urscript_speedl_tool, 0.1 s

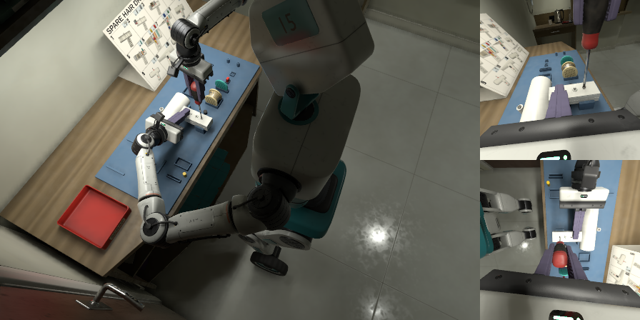R -147 867 670, 0 100 0, -81 0 58, 29. L -207 1007 693, 41 44 80, 89 0 -46, 0. Base. Camera 1091, 0 90 44, 100 0 0

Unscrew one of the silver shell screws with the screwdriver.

speedl(in_tool([0.001, -0.009, 0.000, -0.02, 0.00, -2.21]), a=5) # right
rq_move(255) # right
speedl(in_tool([0.000, 0.000, 0.000, 0.00, 0.00, 0.00]), a=5) # left
rq_move(255) # left
set_base([0.000, 0.000, 0.00])
